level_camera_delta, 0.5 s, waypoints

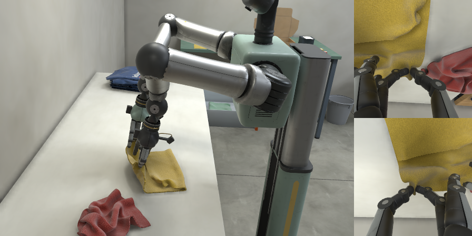R -147 708 1364, -22 97 -5, 16 -1 -99, 1, tips 0 -6 144, 23 83 143, 0 12 146, -23 78 145. L -101 716 1166, -23 97 -5, 9 -3 -100, 0, tips 0 2 144, 23 -78 145, 0 -16 145, -23 -77 145. Base. Camera 1625, 2 41 91, 100 -5 0

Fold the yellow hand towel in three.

R559512513496505510499t500524485i500505496m500462476r500501499 L552509509497502509499t500477484m500535480r500500500 B500500500
